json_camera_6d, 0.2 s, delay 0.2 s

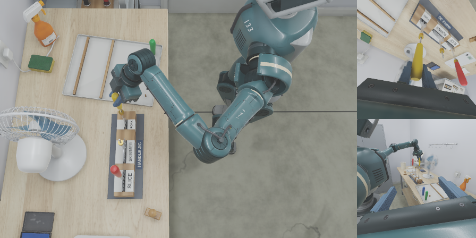R 136 -645 1229, -43 87 -23, -87 -47 -15, 110. L -204 -65 1073, -49 45 75, 40 88 -27, 25. Base. Camera 2235, 3 -32 -95
{"right": {"position": [0.136, -0.645, 1.229], "rotation": [0.239, -0.140, -0.961, -0.868, -0.474, -0.147], "gripper": 0.110}, "left": {"position": [-0.204, -0.065, 1.073], "rotation": [0.775, -0.164, 0.610, 0.397, 0.878, -0.267], "gripper": 0.025}, "base": [0.000, 0.000, 0.000]}

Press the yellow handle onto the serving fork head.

{"right": {"position": [0.136, -0.645, 1.228], "rotation": [0.239, -0.139, -0.961, -0.868, -0.474, -0.147], "gripper": 0.110}, "left": {"position": [-0.204, -0.060, 1.085], "rotation": [0.775, -0.164, 0.611, 0.396, 0.878, -0.267], "gripper": 0.000}, "base": [0.000, 0.000, 0.000]}
